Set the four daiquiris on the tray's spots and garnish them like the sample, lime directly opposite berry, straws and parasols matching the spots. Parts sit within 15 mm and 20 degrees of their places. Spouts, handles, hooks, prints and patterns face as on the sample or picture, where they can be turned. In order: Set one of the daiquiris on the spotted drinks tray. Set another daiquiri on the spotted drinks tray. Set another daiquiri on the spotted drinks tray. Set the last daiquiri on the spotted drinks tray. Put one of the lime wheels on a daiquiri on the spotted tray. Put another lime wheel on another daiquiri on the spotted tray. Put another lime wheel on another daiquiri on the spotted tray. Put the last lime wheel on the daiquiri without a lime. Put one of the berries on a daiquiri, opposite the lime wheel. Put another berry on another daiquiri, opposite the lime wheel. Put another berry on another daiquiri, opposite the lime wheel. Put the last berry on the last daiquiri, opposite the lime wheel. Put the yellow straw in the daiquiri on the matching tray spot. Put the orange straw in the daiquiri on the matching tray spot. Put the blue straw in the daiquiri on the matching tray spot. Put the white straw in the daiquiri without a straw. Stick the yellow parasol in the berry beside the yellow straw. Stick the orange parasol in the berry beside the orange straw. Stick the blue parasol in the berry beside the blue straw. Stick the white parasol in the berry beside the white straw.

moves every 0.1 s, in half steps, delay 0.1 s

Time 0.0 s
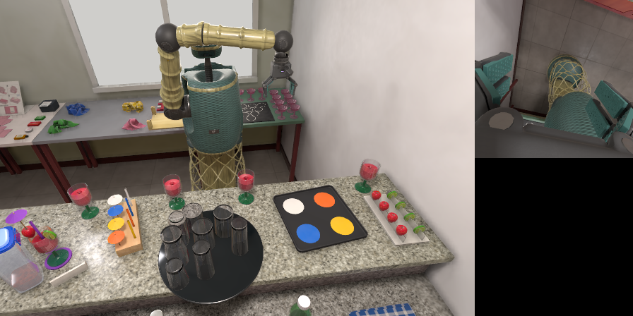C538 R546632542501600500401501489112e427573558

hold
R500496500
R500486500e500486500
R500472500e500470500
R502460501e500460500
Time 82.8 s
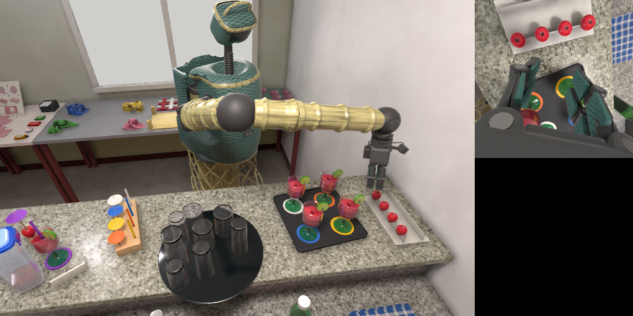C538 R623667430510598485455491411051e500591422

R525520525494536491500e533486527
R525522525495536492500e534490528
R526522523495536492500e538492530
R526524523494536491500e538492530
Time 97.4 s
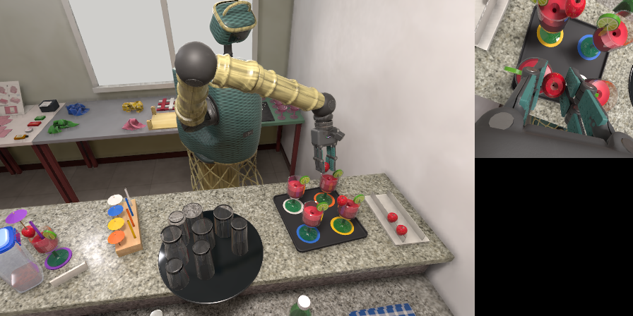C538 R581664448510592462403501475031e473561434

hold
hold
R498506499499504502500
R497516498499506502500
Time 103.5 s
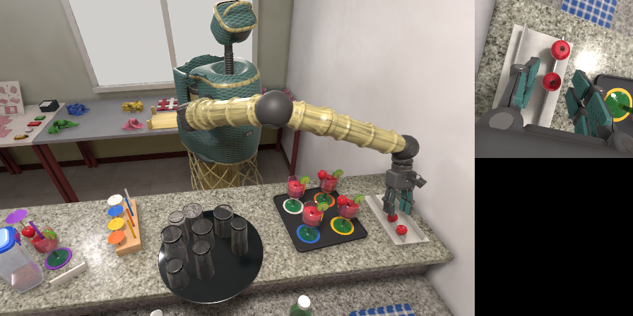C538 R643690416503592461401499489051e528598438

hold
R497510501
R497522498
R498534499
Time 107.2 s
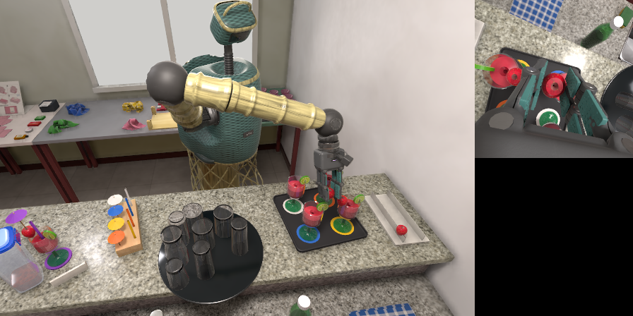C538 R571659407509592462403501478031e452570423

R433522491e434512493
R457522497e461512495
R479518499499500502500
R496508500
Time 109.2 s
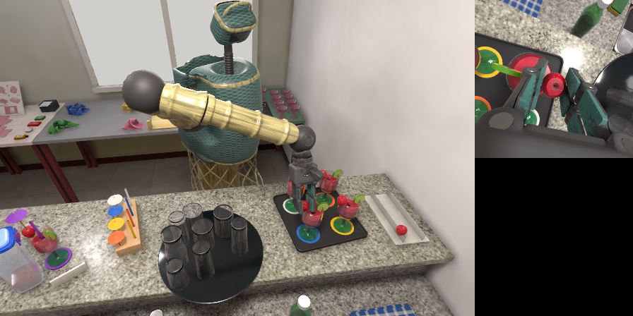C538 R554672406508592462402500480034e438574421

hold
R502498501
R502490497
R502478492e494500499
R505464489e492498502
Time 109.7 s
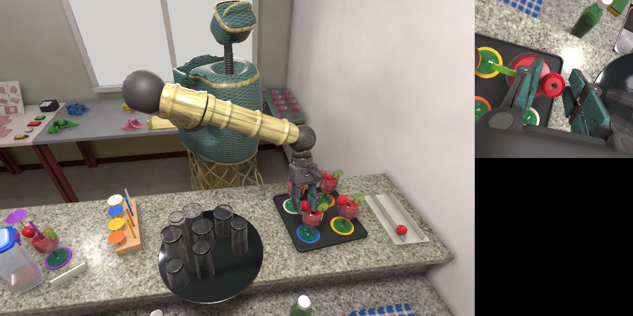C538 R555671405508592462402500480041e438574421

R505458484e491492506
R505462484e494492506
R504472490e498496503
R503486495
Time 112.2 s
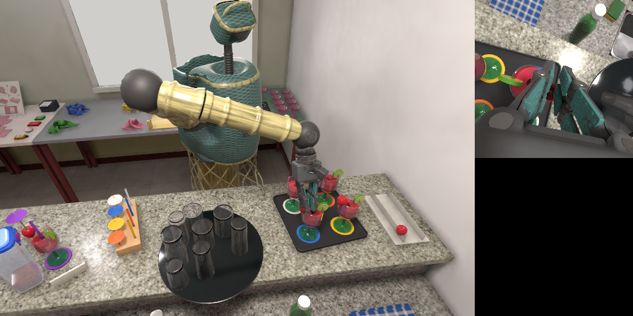C538 R556666402509592462402501479012e438573421

R507470500e500494504
R528458501e519490507
R553462502500502500500e547486508
R580476504e577488508
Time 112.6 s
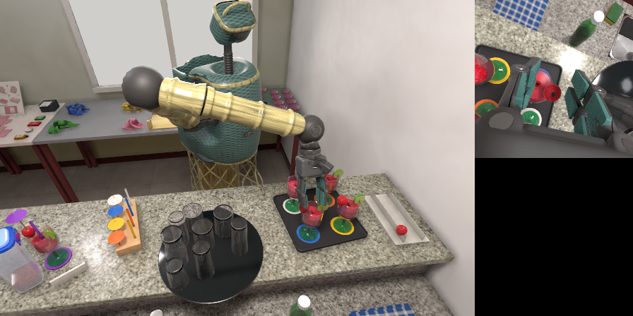C538 R560659401509592462402501480051e439572422

R597492503499504502500e596496505
R602504502
R602510502500502500500
R599516502501504498500e602516506
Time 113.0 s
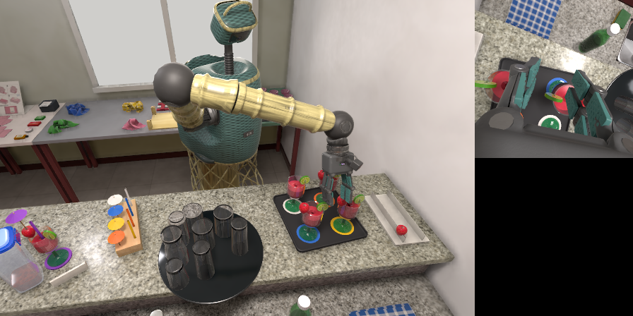C538 R580658401506592462402499482051e459571423

R599522502e600524505
R599528500498502499500e598528508
R599534500498502499500e597532510
R595538502498502499500e596538512
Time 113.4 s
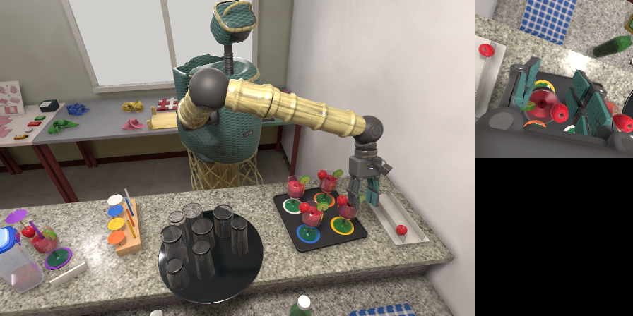C538 R602663401505592462401499485051e481575425

R592542503498504499500e594542515
R591548502e591546516
R589552501499502497500e588550517
R587556499499502497500e585556519
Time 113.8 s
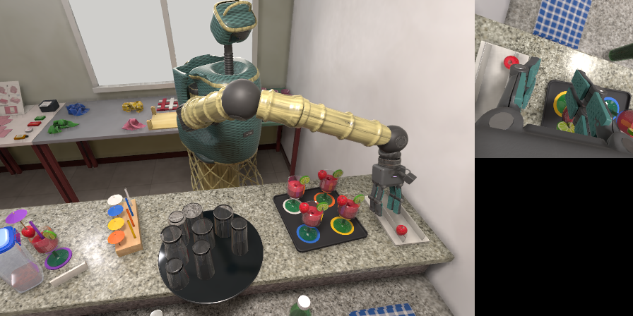C538 R623673402504592462401499487051e503585428

R582558501498502499500e583560521
R573554500498502499500e575556523
R562550498498502499500e563554520
R542542500
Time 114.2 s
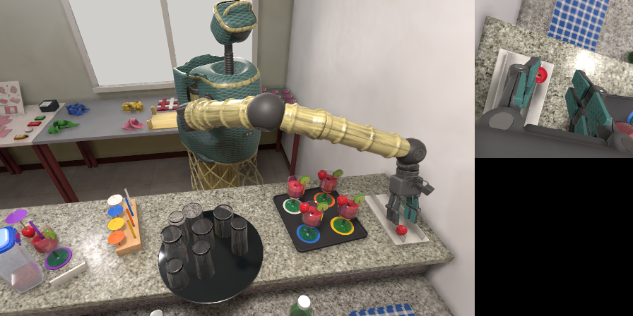C538 R640685402503592462401499490051e521597433

R522530499
R508514498499500497500
R501504498
hold
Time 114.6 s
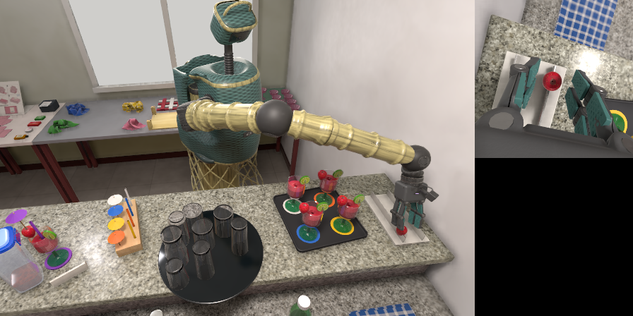C538 R645691402503592462401500490051e528604435

hold
R498510499
R497522498
R498532496
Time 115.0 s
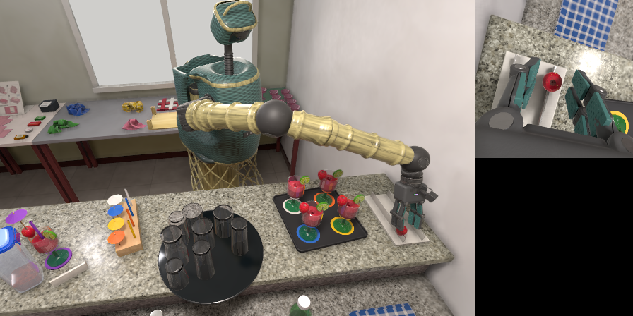C538 R645692401504592462401500490051e528604435

R501536498
R502534501e505520496
R499526502e503516495
R497514501e502508497
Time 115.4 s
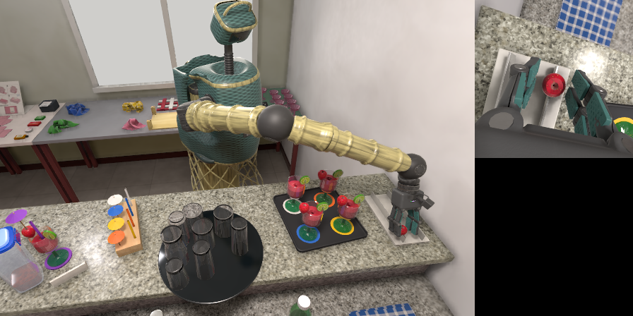C538 R645700401504592462401500490051e529608434

Re501502498
hold
hold
R500498500500500500479
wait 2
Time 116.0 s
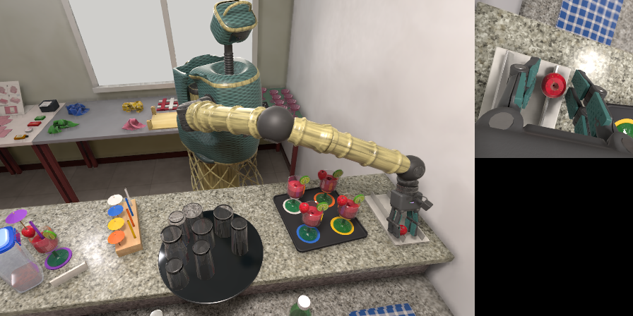C538 R644701401504592462401500490051e529609433

hold
hold
hold
R500498500
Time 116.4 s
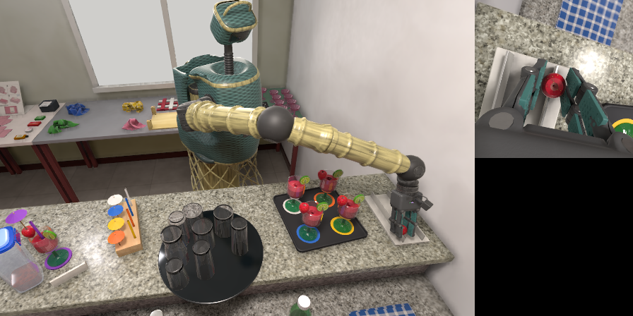C538 R644700401504592462401500490032e529609433

R500486500
R499468502
R498446503
R492432505e483466501
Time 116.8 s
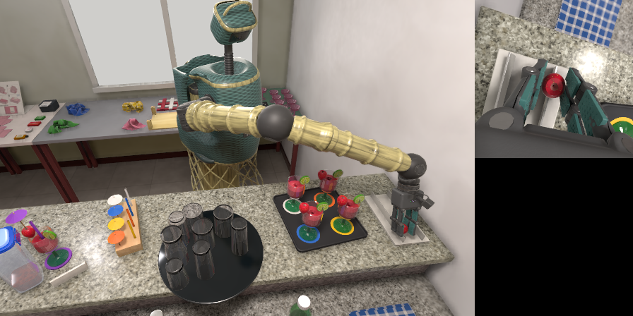C538 R644697401504592462401500490031e528607434

R479416508500498500500e467452496
R463408515e454438495
R447410521500498500500e440430494
R435418526500496500500e430428492
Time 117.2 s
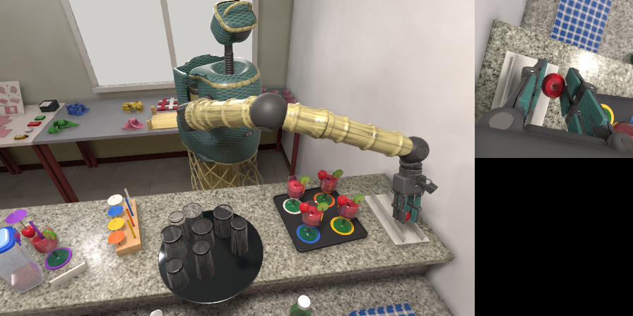C538 R640680403504592462401500489031e522596434

R426430529e424432491
R417438531501496503500e419436490
R412450533501496503500e416442491
R408458535e413448493
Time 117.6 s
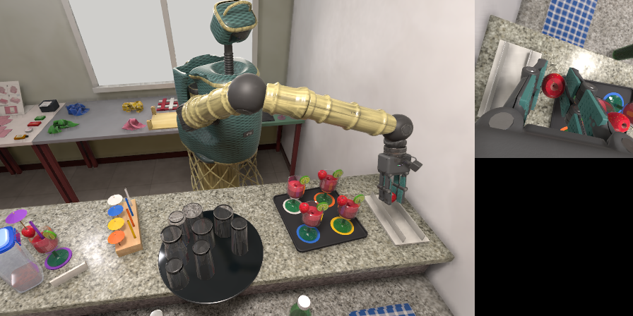C538 R624664409506592461401500486031e505581432

R406468539502498501500e413454493
R403478539502496501500e411458492
R402488538502496501500e413466493
R400496540e413472493
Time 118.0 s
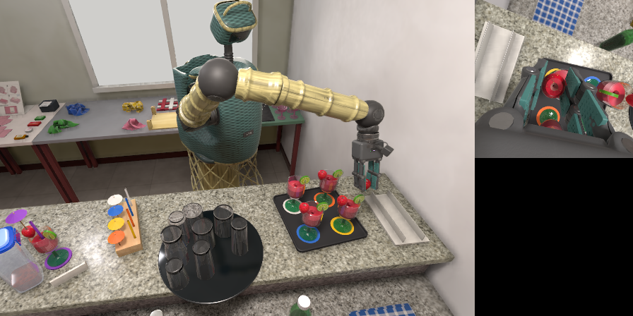C538 R604657417507592461401500483031e485570431

R400504540501496503500e414478494
R400510540e416482495
R400514540502498501500e416486495
R402516538502498501500e418490496
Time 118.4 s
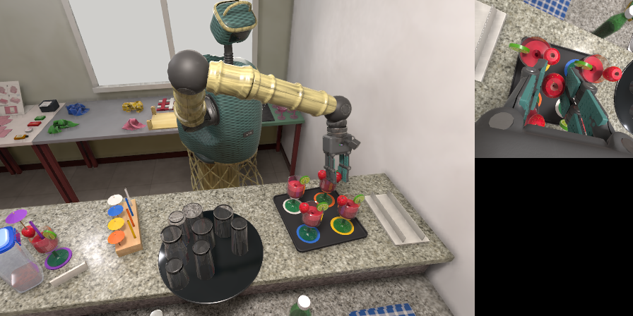C538 R582657426508592461402500480031e466564430

R402518538501496503500e419494498
R402518538501496503500e420496500
R410520536e427498500
R422520532502498501500e437502499
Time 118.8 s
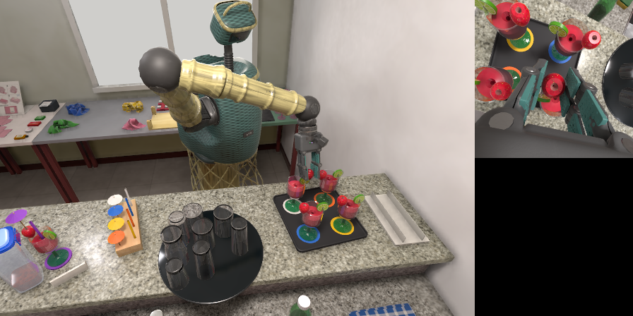C538 R560660435509592461403500478031e447562430

R444522522e460506497
R468522513
R487516506
hold
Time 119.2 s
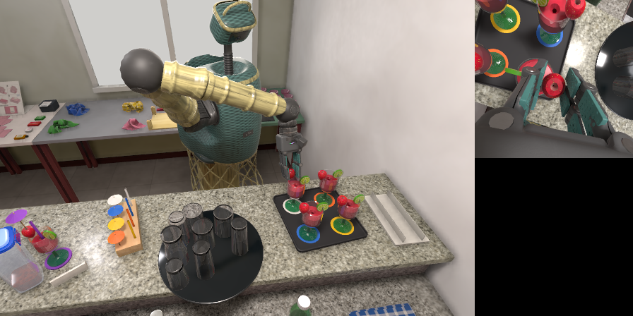C538 R547665440510592462403500476031e438563429

hold
hold
R497510501
R496522500
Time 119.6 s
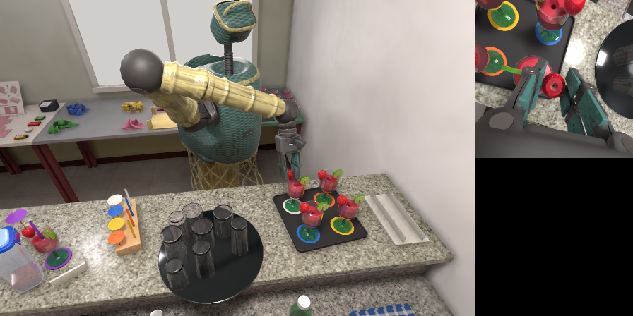C538 R547666440509592462403500477031e437563429

R498528499
R498526499
R500514500
hold
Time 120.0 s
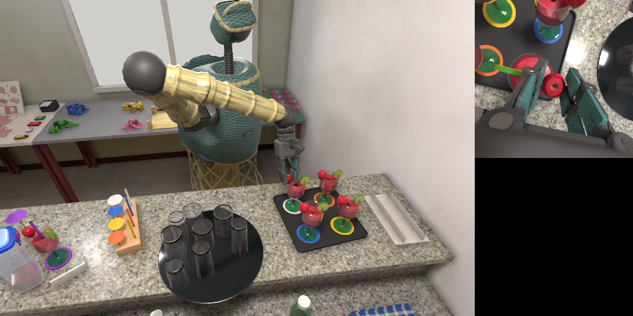C538 R546671440509592462403500477031e439564428

hold
R500500500500500500509
hold
hold
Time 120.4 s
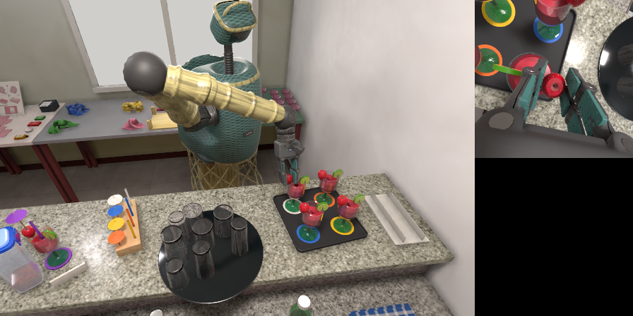C538 R546672440509592462403500477034e440564428

hold
Re498506496
R501490498
R502478492
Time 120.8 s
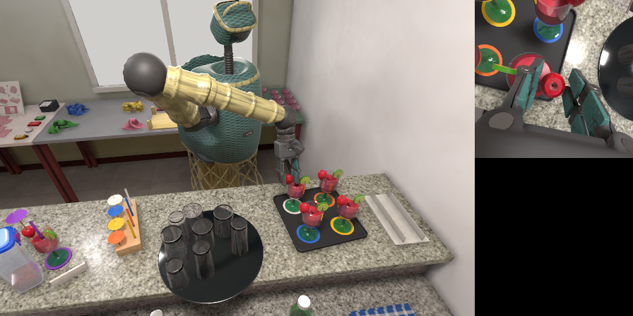C538 R546671440509592462403500477040e439565428

R506466487
R507458485e482494506
R506462487e483496504
R504474490e489498503
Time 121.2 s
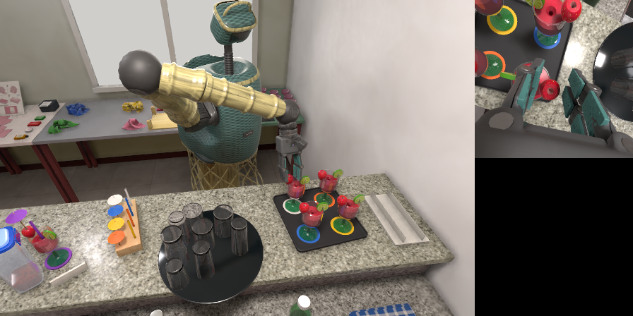C538 R547664437509592462403500477040e436564429

R501488494
R501496498
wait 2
R502500501500500500472
hold
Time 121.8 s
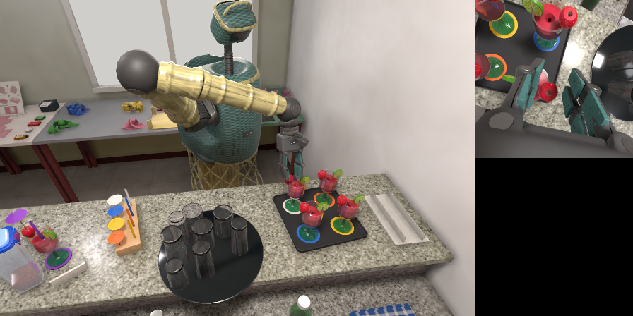C538 R548661436509592462403500477040e435564429

hold
R499498502
hold
hold
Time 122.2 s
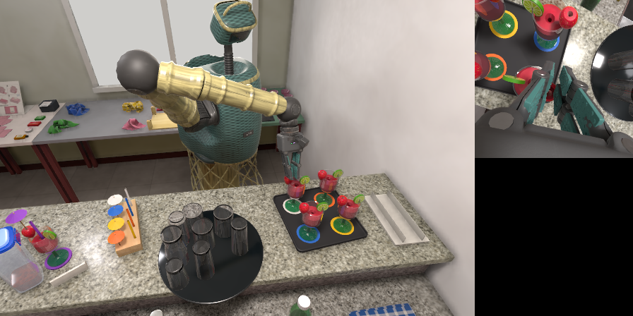C538 R548661436509592462403500477012e435564429

R502506501
R502514501
R502520501
R500522500
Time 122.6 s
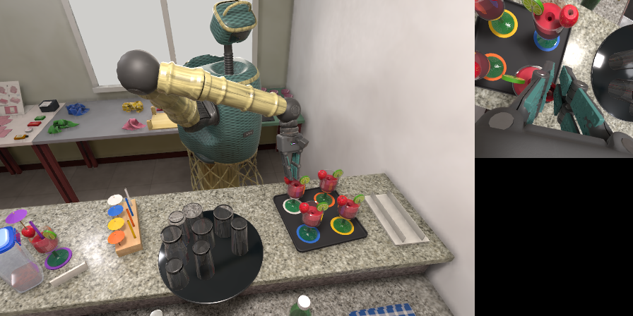C538 R548663436509592462403500477012e435564429

R500518500
hold
hold
R502506501
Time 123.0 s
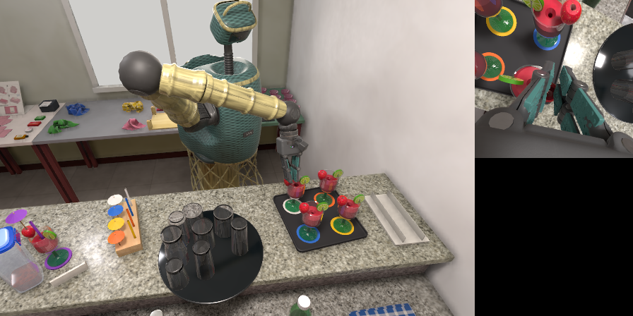C538 R548665436509592462403500477012e437564428

hold
R500496500
R500478500e491496504
R502464501e486494508
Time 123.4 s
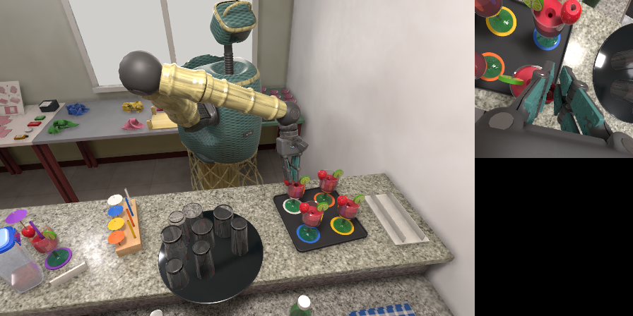C538 R548665436509592462403500477012e436564429

R501462503e487492511
R499472502e490494508
R500486500
hold
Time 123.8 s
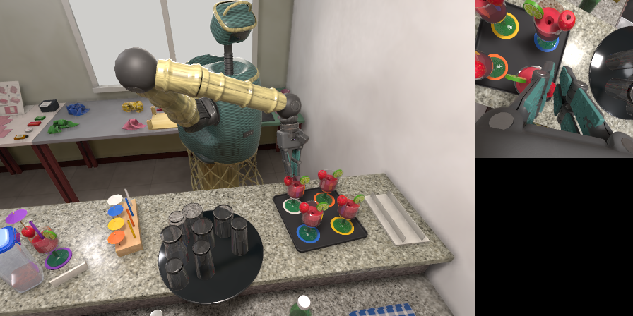C538 R548658436509592462403500477012e434563430

hold
R502500501 B500500497
B500500489
B500500477
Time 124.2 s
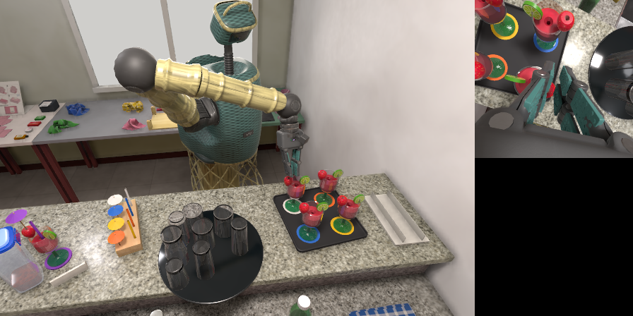C538 R547658435509592462403500477012e433562431

B500500464
R496498500 B500500453
R496498500 B500500444
B500500436
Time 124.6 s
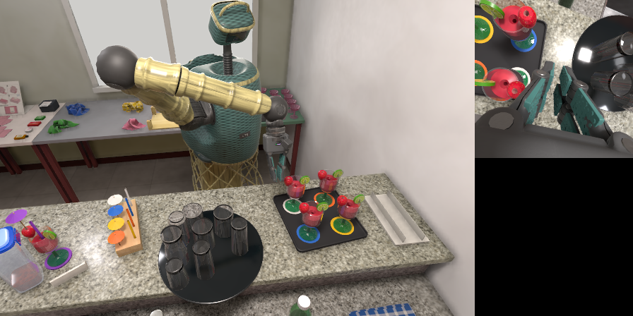C538 R530658428504592461401500489012e419562436

R499500502 B500500430
B500500426
B500500425
B500500425
